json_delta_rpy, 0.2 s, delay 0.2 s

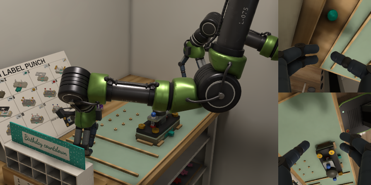R 375 -204 180, 0 1 -100, -96 27 0, 59, tips 0 -39 145, 12 37 146, -12 38 146. L 448 360 108, 0 0 -100, 34 -94 0, 20, tips 0 19 129, 12 -18 131, -12 -18 131. Base. Camera -110 1019 630, 48 -80 -37, -85 -52 2

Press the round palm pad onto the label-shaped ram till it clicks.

{"left": {"position": {"x": 0.4, "y": 0.1, "z": -0.2}}}
